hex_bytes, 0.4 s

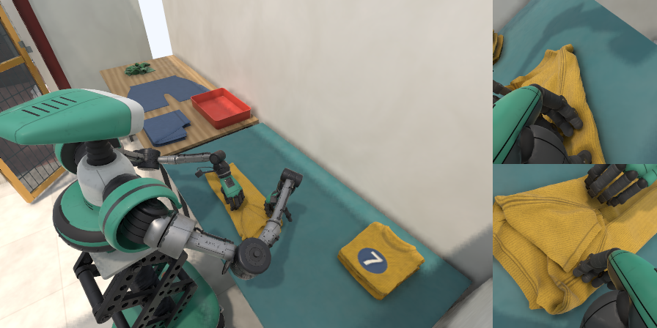R 115 864 657, 30 93 -23, -74 37 56, 85, tips 15 -3 124, 21 97 126, 4 97 125, -12 97 122, -28 98 106. L -90 898 748, 0 100 -1, -56 1 83, 27, tips 15 -27 124, 21 -70 125, 4 -68 125, -13 -63 122, -28 -66 109. Base. Camera 1717, -1 66 75, 100 2 0

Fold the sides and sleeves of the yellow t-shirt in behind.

7FE81B86C8008008001E6800800800800800800800800800800800800800800800800800800800800800B49800800800800800800800800800800800800800800800800800800
